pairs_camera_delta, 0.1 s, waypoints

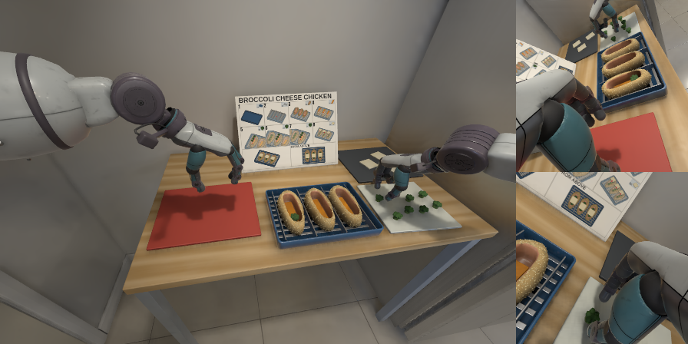R 414 58 652, 0 79 61, -15 -61 78, 19, tips 21 30 153, 23 86 155, 9 54 93. L -106 24 520, -1 79 61, -90 25 -34, 67, tips 22 -14 153, 30 -101 155, 6 -102 155. Base. Camera 1368, 0 -79 -61

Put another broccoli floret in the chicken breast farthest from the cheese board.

R: position x=+0 y=+22 z=+17 rotation rx=+0.1 ry=+0.0 rz=+0.0 grip=+4 thumb thumb_x=-1 thumb_y=-2 thumb_z=+0 index index_x=-1 index_y=+3 index_z=+0 middle middle_x=+0 middle_y=+0 middle_z=+0 | L: position x=+0 y=+0 z=+0 grip=+1 thumb thumb_x=+0 thumb_y=+0 thumb_z=+0 index index_x=+0 index_y=+1 index_z=+0 middle middle_x=+0 middle_y=-1 middle_z=+0 | base forward=+0 left=+0 turn_left=+0.0
